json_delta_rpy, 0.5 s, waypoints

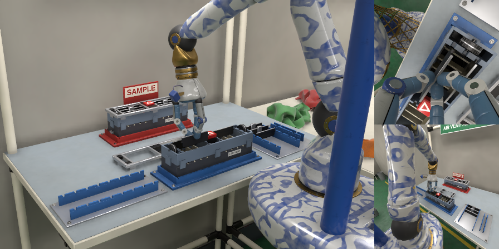R 368 177 126, -24 1 -97, 97 -1 -24, 2, tips 0 -11 147, 7 5 146, -7 5 147. Base. Camera -449 839 563, 73 -57 -37, -61 -79 2

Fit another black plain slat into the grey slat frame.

{"arm": {"position": {"x": -0.9, "y": 2.9, "z": -11.2}, "rotation": {"roll": 0.7, "pitch": 4.2, "yaw": 0.6}, "grip": 0.00, "thumb": {"thumb_x": 0.0, "thumb_y": 3.4, "thumb_z": -2.1}, "index": {"index_x": -3.0, "index_y": -1.0, "index_z": -1.0}, "middle": {"middle_x": 2.5, "middle_y": -2.3, "middle_z": -1.5}}, "base": {"forward": 0.0, "left": -0.1, "turn_left": 0.0}}
